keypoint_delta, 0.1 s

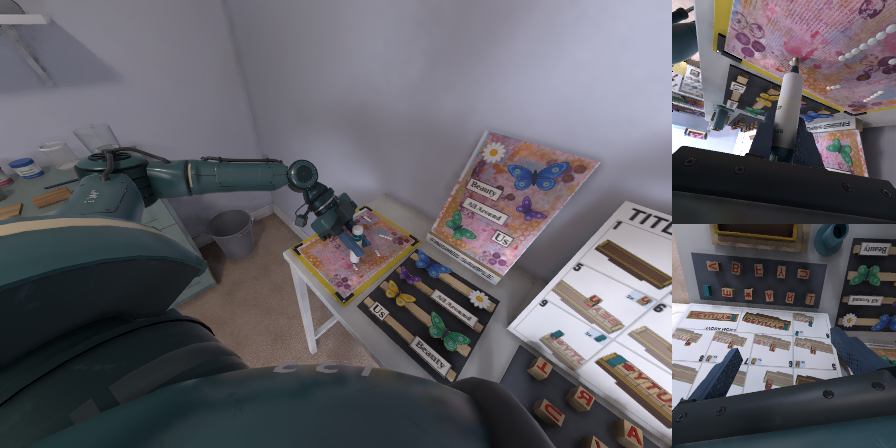R 437 218 80, 0 100 0, -85 0 53, 110. L 59 396 349, 64 69 -34, 47 0 89, 23. Base. Camera 486, 0 68 73, 100 0 0

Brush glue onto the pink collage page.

R500500500 L493494506494501492504501510 B500500500
